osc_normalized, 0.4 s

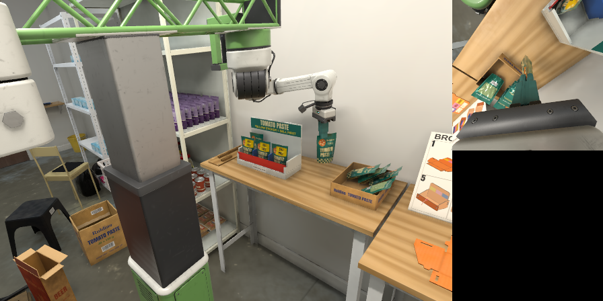R 663 -114 239, 10 0 -100, 56 82 5, 2. Base. Camera -354 -544 631, 65 66 -38, 68 -73 -9

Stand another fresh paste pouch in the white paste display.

[0.105, 0.461, 0.071, 0.091, -0.112, -0.714, 0.90, 0.000, 0.000, 0.000]
